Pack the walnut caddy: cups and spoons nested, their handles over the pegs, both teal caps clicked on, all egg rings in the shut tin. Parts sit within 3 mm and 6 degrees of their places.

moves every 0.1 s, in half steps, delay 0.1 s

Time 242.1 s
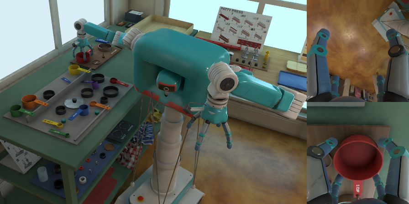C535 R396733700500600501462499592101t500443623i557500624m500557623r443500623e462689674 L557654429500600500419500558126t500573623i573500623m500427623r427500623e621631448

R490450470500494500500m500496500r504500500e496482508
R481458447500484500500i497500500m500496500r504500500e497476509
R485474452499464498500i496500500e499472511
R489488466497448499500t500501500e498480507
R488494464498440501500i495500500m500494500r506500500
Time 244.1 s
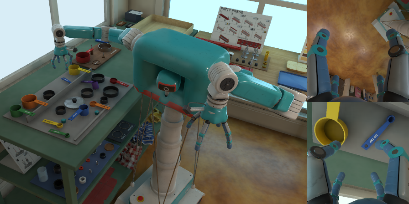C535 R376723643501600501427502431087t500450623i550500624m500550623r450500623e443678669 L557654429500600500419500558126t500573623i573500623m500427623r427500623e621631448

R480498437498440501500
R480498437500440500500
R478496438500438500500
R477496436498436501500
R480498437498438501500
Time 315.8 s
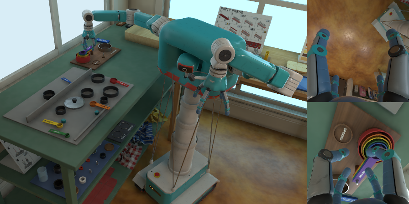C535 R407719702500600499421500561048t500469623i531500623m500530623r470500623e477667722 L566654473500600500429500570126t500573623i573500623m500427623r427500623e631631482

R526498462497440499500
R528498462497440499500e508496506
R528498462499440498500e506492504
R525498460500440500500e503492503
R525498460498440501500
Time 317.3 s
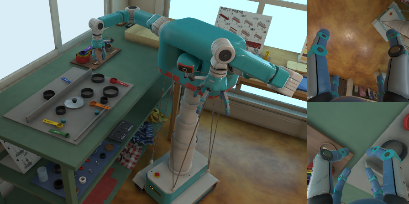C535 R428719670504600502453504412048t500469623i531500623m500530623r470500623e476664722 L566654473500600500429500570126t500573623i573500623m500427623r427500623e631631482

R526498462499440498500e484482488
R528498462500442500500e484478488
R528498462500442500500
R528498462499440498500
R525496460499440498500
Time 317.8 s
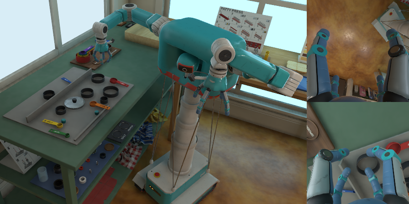C535 R435719659503600505508505400048t500469623i531500623m500530623r470500623e471659719 L566654473500600500429500570126t500573623i573500623m500427623r427500623e631631482

R526496462499440498500
R528498462499440498500
R527498460500440500500
R526498462500442500500
R526498462499442498500
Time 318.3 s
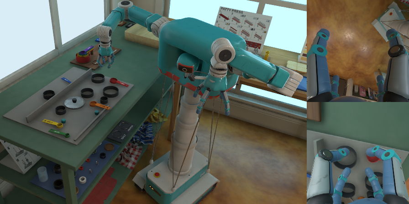C535 R442719648501600507561505421048t500469623i531500623m500530623r470500623e465653713 L566654473500600500429500570126t500573623i573500623m500427623r427500623e631631482

R528498462499440498500
R526496462498440501500
R526498462498440501500
R528498462500440500500
R527498460500440500500
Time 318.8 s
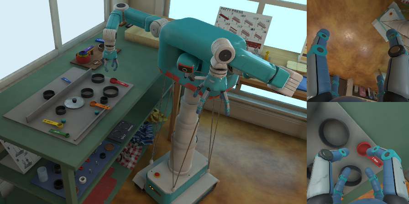C535 R449719638498600506594504467048t500469623i531500623m500530623r470500623e459657706 L566654473500600500429500570126t500573623i573500623m500427623r427500623e631631482

R525498460500442500500
R528498462500440500500
R526496464500442500500
R524496465500444500500
R518498471500456500500
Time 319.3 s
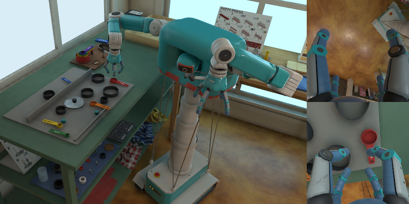C535 R457719627495600504597504523048t500469623i531500623m500530623r470500623e453668697 L566654473500600500429500570126t500573623i573500623m500427623r427500623e631631482

R515498481500470500500
R508498491500484500500
hold
hold
B500500499
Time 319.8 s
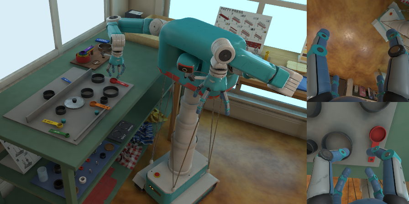C535 R460719622494600503588504547048t500469623i531500623m500530623r470500623e450671691 L566654473500600500429500570126t500573623i573500623m500427623r427500623e631631482

B497500490
R503498501 B493500475
B491500464
R504496505 L502496506 B491499466
L498498501 B495497479
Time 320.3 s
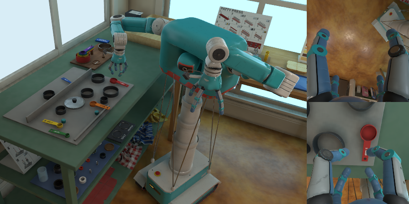C535 R463719630494600504591504541048t500469623i531500623m500530623r470500623e458671700 L560654475500600500433500574126t500573623i573500623m500427623r427500623e626631480

hold
R499498496 L501500497
hold
L506494504
R501498502
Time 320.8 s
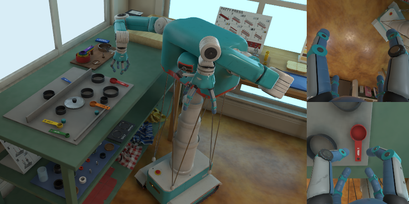C535 R465719634494600504592504538048t500469623i531500623m500530623r470500623e462671705 L556654476500600500435500576126t500573623i573500623m500427623r427500623e622631479

hold
hold
hold
R503518501 B500500500
R501542502498500501500
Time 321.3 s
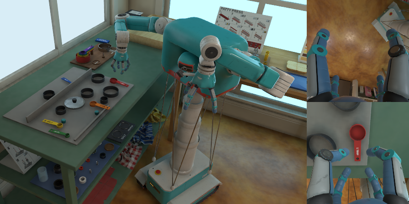C535 R465719635494600504592504538048t500469623i531500623m500530623r470500623e462671705 L556654476500600500435500576126t500573623i573500623m500427623r427500623e622631479

R501560504
R501570504498502501500
R501564502
R500548500498502501500
R500534500
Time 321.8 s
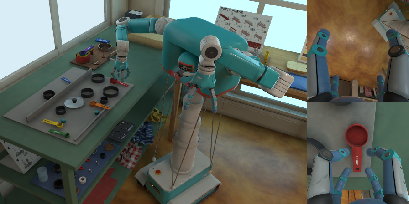C535 R465735635494600503593505537048t500469623i531500623m500530623r470500623e465679706 L556654476500600500436500576126t500573623i573500623m500427623r427500623e622631479

R503524501
R503512501
hold
hold
Rm500501500
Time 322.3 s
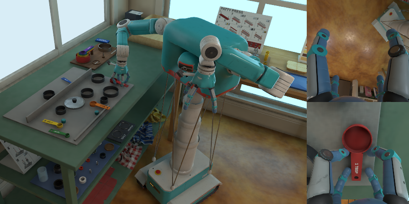C535 R465741635494600502593505537048t500469623i531500623m500530623r470500623e466682706 L556654476500600500435500576126t500573623i573500623m500427623r427500623e622631479

hold
hold
Rt500504500i496500500m500496500r503500500
Rt500505500r504500500
Rt500505500i496500500
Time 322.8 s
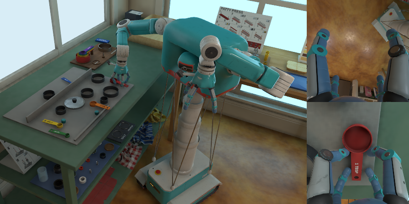C535 R465741635494600502593505537048t500470623i530500623m500531623r470500623e466682706 L556654476500600500435500576126t500573623i573500623m500427623r427500623e622631479

Rt500505500i496500500m500496500r504500500
Rt500505500i496500500m500496500r504500500
Rt500505500i496500500m500496500
Rt500505500i496500500m500496500r504500500
Rt500500499i501500500m500496500r504500500
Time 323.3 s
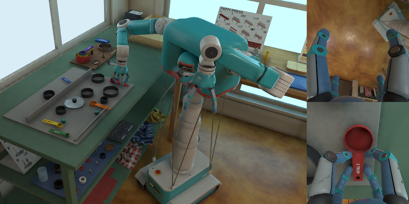C535 R465741635494600502593505537034t500477623i525500623m500525623r476500623e466682706 L556654476500600500436500576126t500573623i573500623m500427623r427500623e622631479

Rt500499499i501500500m500501500r504500500
Rt500505498i495500498m500496498r503500498
Rt500509497i489500496m500491496r507500497
Rt500512496i485500494m500486494r512500494
R501494502t500510497i486500495r512500495
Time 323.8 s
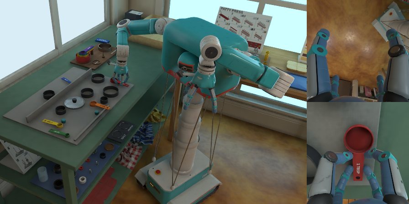C535 R465741635494600502593505537031t500479623i524500623m500523623r478500622e466682706 L556654476500600500436500576126t500573623i573500623m500427623r427500623e622631479

R501476502
R497456505t500509496m500488496
R488438523
R479432538500506500500
R482452535500528500500e512450530
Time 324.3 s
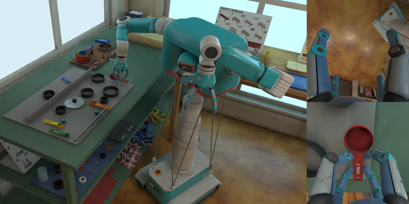C535 R463733637494600502593505536029t500480623i523500623m500522622r479500622e466675709 L556654476500600500436500576126t500573623i573500623m500427623r427500623e622631479

R488478523499550498500
R490492516499562498500
R490494516499564498500
R491494518499562498500
R490496522499562498500
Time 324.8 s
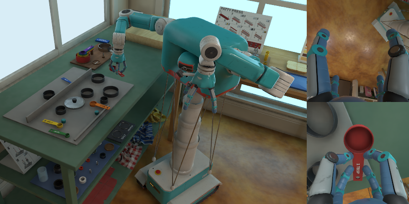C535 R459726644496600504600504492029t500480623i523500623m500522623r479500622e468667714 L556654476500600500436500576126t500573623i573500623m500427623r427500623e622631479

R485496526498562501500
R484496528498560501500
R483496531499562498500
R483498531499562498500e517478520
R483498531498562501500e519480519
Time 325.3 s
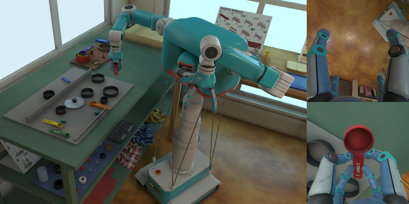C535 R455726651500600504578503438027t500480623i523500623m500521622r480500621e472661719 L556654476500600500435500576126t500573623i573500623m500427623r427500623e622631479

R481498533498562501500
R481498533498562501500
R483498533500562500500
R483498533500562500500
R481498533499562503500
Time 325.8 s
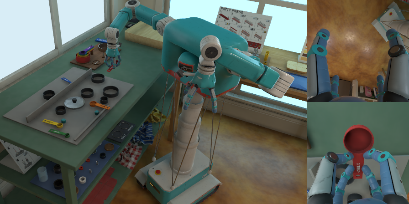C535 R450726660501600502530501405027t500480623i523500623m500521622r480500621e477655723 L556654476500600500436500576126t500573623i573500623m500427623r427500623e622631479

R481496533499560503500t500510496m500491496e523504520
R483496533498560501500
R481498533500562500500
R481498533501562502500
R481498531501564502500
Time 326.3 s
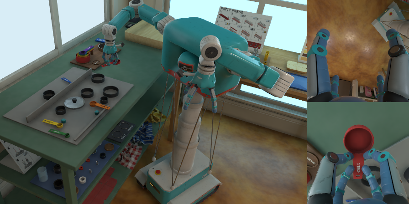C535 R445726669501600500472500404027t500480623i523500623m500521622r480500621e483655728 L556654476500600500436500576126t500573623i573500623m500427623r427500623e622631479

R483498533501562502500
R483498533501562502500
R483498533501562502500
R481498531499562503500
R481498533501562502500
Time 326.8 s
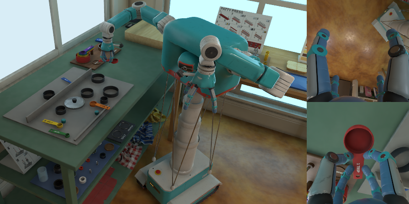C535 R440726677499600500423499437027t500480623i523500623m500521622r480500621e487659731 L556654476500600500436500576126t500573623i573500623m500427623r427500623e622631479

R483498533500562500500
R483498531501562502500
R481498531501562502500
R481496533503562501500e503502501
R483498533502562499500e500500500
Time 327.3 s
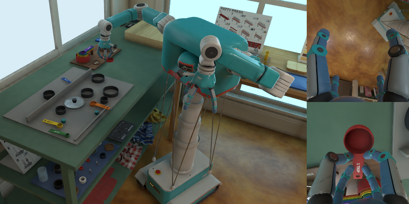C535 R434726686498600501400498491027t500480623i523500623m500521622r480500621e490662733 L556654476500600500436500576126t500573623i573500623m500427623r427500623e622631479

R483498531502562499500
R484498528501562502500
R485498526501562502500
R488498523503562501500
R489498518502562499500t500510495m501492497
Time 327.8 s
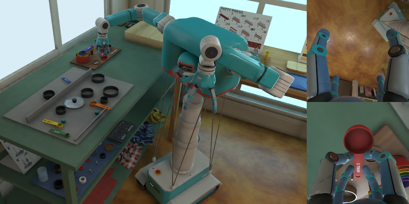C535 R430726695499600503413498549027t500480623i523500623m500521622r480500621e490663733 L556654476500600500436500576126t500573623i573500623m500427623r427500623e622631479

R490498516502562499500e495496497
R491498518502560499500
R486498523502556499500
R484500528500546500500
R481508531500528500500
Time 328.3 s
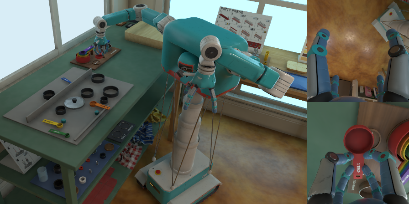C535 R426726700502600505453497588027t500480623i523500623m500521622r480500621e489663732 L556654476500600500436500576126t500573623i573500623m500427623r427500623e622631479

R485512530
R490508520
hold
hold
hold
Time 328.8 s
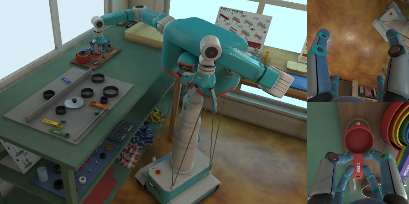C535 R423728706502600504464497593027t500480623i523500623m500521622r481500621e488664731 L556654476500600500436500576126t500573623i573500623m500427623r427500623e622631479

R501502497506498500500
R501506496512498498500
R499508496512498498500m501492497
R499508498510498499500m501492498
R500510500506498500500m501492498
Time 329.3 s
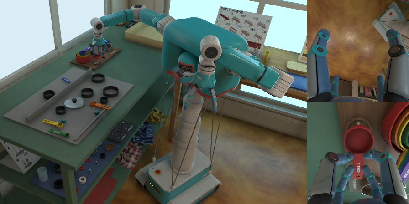C535 R423730705503599511463491592027t500480623i523500623m500521622r481500621e485664730 L556654476500600500436500576126t500573623i573500623m500427623r427500623e622631479

R502512499m501492497
R502510499502500499500m501492497r510499495
Rm502492497r510499495
Rm502492497r510499495
Rm502492497
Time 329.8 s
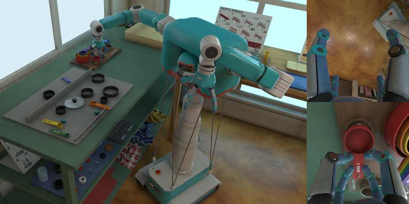C535 R423733705503599515462487592027t500481623i523500623m500521623r481500621e484664729 L556654476500600500435500576126t500573623i573500623m500427623r427500623e622631479

Rm502492497r510499496
R501500502501500504500m502492497r510499496
R503504501502500506500m502492497
R502512499502500506500m502492497r510499495
R502518499m502492497r510499495
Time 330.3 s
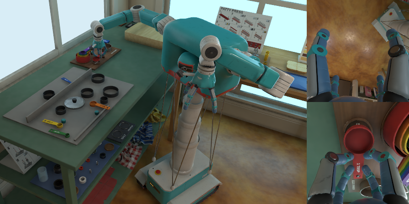C535 R423733705501599516462486592027t500481623i523500623m500521623r481500621e485664729 L556654476500600500435500576126t500573623i573500623m500427623r427500623e622631479

R500520500m502492497r510499495
R500518500m502492497r510499495
R501510502m502492497r510499495
Rm502492497r510499495
Rm502492497r510499495
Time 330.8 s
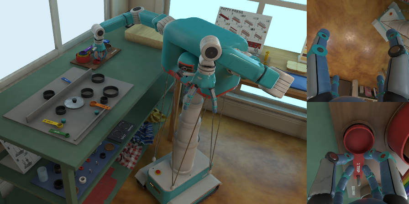C535 R423738705500599516462485591027t500481623i523500623m500521623r481500621e485667729 L556654476500600500436500576126t500573623i573500623m500427623r427500623e622631479

R502498499m502492497r510499495
Rt500508497i490500496m502494498r508499497
Rt500503499i497500499m501498499r503500499
Rt500499500i501500500m500501500r499500500
Rt500498500i502500500m500502500r498500500
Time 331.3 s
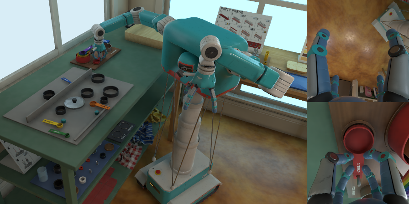C535 R423738705500599516462485591028t500480623i523500623m500521623r481500621e485667729 L556654476500600500436500576126t500573623i573500623m500427623r427500623e622631479

Rt500497500i503500500m500504500r496500500
Rt500496499i504500500m500505500r495500500
Rt500492500i508500500m500508501r491500501
Ri508500500m500506500r493500501
Ri508500500m500504500r495500501
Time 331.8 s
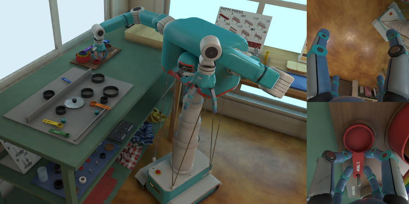C535 R423738705500599516462485591038t500474623i527500623m500526623r475500622e485667729 L556654476500600500436500576126t500573623i573500623m500427623r427500623e622631479

Ri506500500
hold
hold
R500478500m500501500r499500500
R502458493
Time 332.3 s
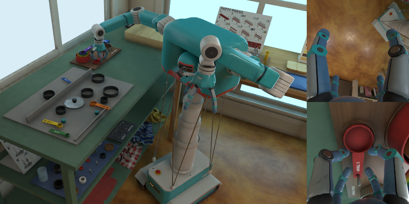C535 R423738705500599516462485591047t500470623i535500623m500530623r471500623e485667729 L556654476500600500435500576126t500573623i573500623m500427623r427500623e622631479

R507452470502494499500i497500500
R511458448500482500500i496500500e487472494
R508474453498464501500i496500500
R506488467497446499500
R507494468497438499500
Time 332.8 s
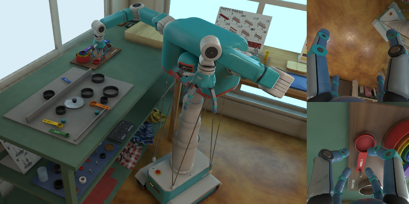C535 R424729696497599516449485585048t500470623i532500623m500531623r470500623e484661729 L556654476500600500436500576126t500573623i573500623m500427623r427500623e622631479

R507496462497438499500
R510496453497438499500
R509496444497438499500
R511498442497438499500
R510498440497438499500
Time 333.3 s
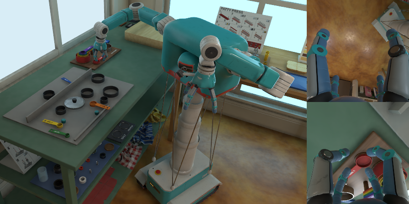C535 R426728684491599510410487543048t500470623i531500623m500531623r470500623e482660728 L556654476500600500435500576126t500573623i573500623m500427623r427500623e622631479

R510498440499438498500
R510498440499438496500
R510498440499436496500
R511498442499438498500
R511498442499438498500
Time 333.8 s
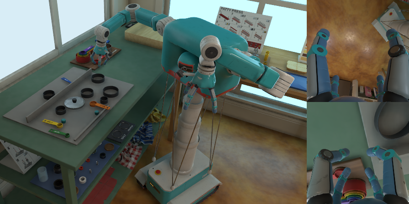C535 R429728667489599503402490484048t500470623i531500623m500531623r470500623e477662723 L556654476500600500435500576126t500573623i573500623m500427623r427500623e622631479

R511498442499438496500
R508496441499438496500
R508496441499438498500
R510498440499438498500
R510498440499438498500
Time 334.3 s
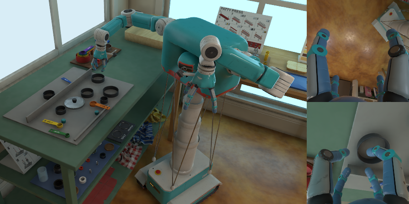C535 R431728651491600497427492432048t500470623i531500623m500531623r470500623e470668716 L556654476500600500435500576126t500573623i573500623m500427623r427500623e622631479

R508498441499438498500
R508498441501438497500
R511496442502436499500
R511496442502438499500
R510498440501438497500
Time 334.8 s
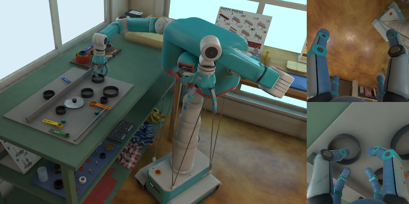C535 R434728634496600495478494403048t500470623i531500623m500531623r470500623e463676704 L556654476500600500435500576126t500573623i573500623m500427623r427500623e622631479

R510498440501438497500
R510498440500438500500
R510498440500438500500
R511496442502438499500
R510496440503436501500
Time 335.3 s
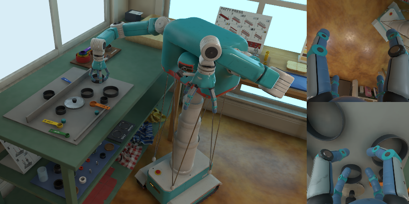C535 R437728617501600495536495407048t500470623i531500623m500531623r470500623e456680689 L556654476500600500435500576126t500573623i573500623m500427623r427500623e622631479

R510498440501438502500
R510498440500438500500
R510496440500438500500
R510496440501438502500
R510498440501438502500
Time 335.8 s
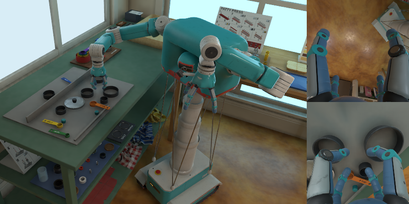C535 R439728600503600498582496444048t500470623i531500623m500531623r470500623e452681672 L556654476500600500435500576126t500573623i573500623m500427623r427500623e622631479

R510498440501438502500
R510496440501436502500
R511496442501438502500
R511498442499438503500
R509498444499442503500
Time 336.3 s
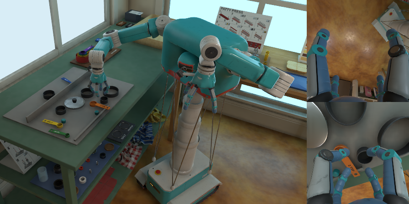C535 R442728583502600501600498500048t500470623i531500623m500531623r470500623e452680655 L556654476500600500435500576126t500573623i573500623m500427623r427500623e622631479

R509496455499454503500
R507496468498468501500
R504498486500482500500
hold
hold
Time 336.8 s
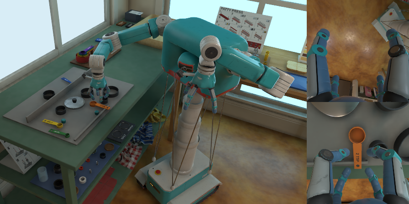C535 R444728573501600501593499537048t500470623i531500623m500531623r470500623e453678644 L556654476500600500435500576126t500573623i573500623m500427623r427500623e622631479

R501496502
hold
hold
R501496502
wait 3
R503514501498500501500
R501530502496500501500
R501538502
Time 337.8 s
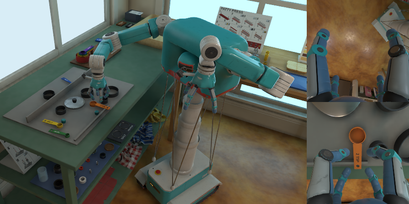C535 R443730573500600500593499537048t500470623i531500623m500531623r470500623e453679645 L556654476500600500435500576126t500573623i573500623m500427623r427500623e622631479

R501538502
R503534501
R503528501
R503514501
R500504500
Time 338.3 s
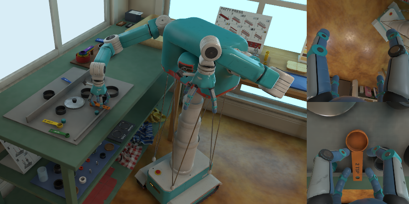C535 R443740573500600500593500537048t500470623i531500623m500531623r470500623e454684645 L556654476500600500435500576126t500573623i573500623m500427623r427500623e622631479

R500498500
hold
Rt500504500i497500500m500496500r503500500
Rt500505500i496500500r504500500
Rt500505500m500495500
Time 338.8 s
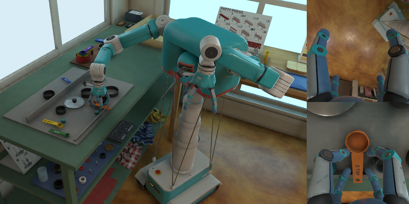C535 R443741573500600499593500537045t500471623i530500623m500529623r471500623e455684645 L556654476500600500435500576126t500573623i573500623m500427623r427500623e622631479

Rt500505500i496500500m500495500r504500500
Rt500505500i496500500m500495500r504500500
Rt500505500i496500500m500495500
Rt500505500i496500500m500495500r504500500
Rt500500499i498500500m500501500r504500500
Rt500502499m500497499r501500500
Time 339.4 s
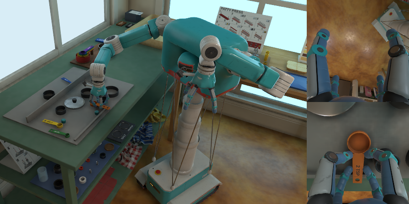C535 R443740573500600499593500537032t500478624i525500623m500523623r476500623e454684645 L556654476500600500435500576126t500573623i573500623m500427623r427500623e622631479

Rt500506498i493500498m500492497r506500498
Rt500510497i488500496m500486495r510500496
Rt500510496i486500495m500486494r512500495
R503494501
R501476502i488500495
